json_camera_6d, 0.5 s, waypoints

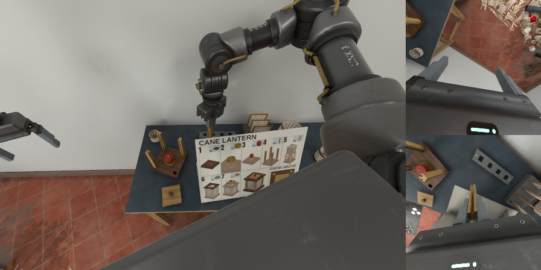R 33 -48 640, 0 59 81, 70 -58 42, 15. L -508 43 464, 0 59 81, -92 31 -22, 110. Base. Camera 712, 0 -59 -81
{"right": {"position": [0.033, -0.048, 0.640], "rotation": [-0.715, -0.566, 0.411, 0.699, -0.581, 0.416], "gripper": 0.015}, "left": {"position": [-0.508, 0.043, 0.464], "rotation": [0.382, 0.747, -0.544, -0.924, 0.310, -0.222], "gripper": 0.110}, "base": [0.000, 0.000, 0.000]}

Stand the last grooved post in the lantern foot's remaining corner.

{"right": {"position": [-0.055, 0.012, 0.604], "rotation": [-0.077, -0.806, 0.587, 0.997, -0.063, 0.045], "gripper": 0.000}, "left": {"position": [-0.509, 0.044, 0.464], "rotation": [0.382, 0.748, -0.543, -0.924, 0.311, -0.222], "gripper": 0.110}, "base": [0.000, 0.000, 0.000]}
